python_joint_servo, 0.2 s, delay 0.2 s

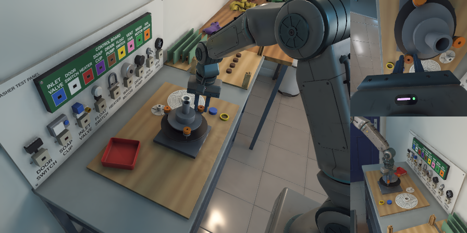R joints 20 32 -13 99 9 49 -146, 518 -252 963, 0 0 -100, 94 34 0, 25. Torso joints 533. Base. Camera 275 358 1527, 36 -63 -69, -85 -53 4
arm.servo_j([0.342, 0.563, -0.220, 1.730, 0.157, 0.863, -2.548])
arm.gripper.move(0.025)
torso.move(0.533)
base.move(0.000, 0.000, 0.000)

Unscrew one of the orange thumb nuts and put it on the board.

arm.servo_j([0.345, 0.562, -0.216, 1.732, 0.155, 0.862, -2.561])
arm.gripper.move(0.000)
